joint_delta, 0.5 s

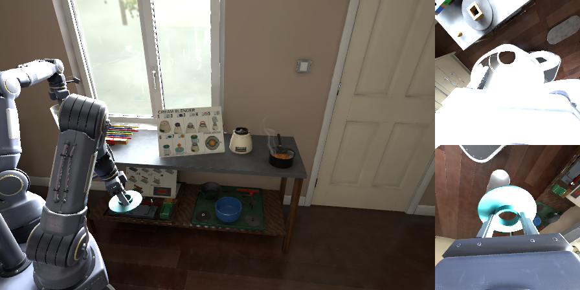R joints -34 31 10 123 -49 47 108, 342 -34 149, 23 -12 -97, 46 89 0, 55. L joints -3 18 -43 63 -4 91 137, 414 498 367, 0 0 -100, -9 -100 0, 80. Torso joints 431. Base. Camera -35 -799 811, 70 54 -48, 61 -79 0

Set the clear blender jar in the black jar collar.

R500500500500500500500490 L500500500499500502500503 B499478506
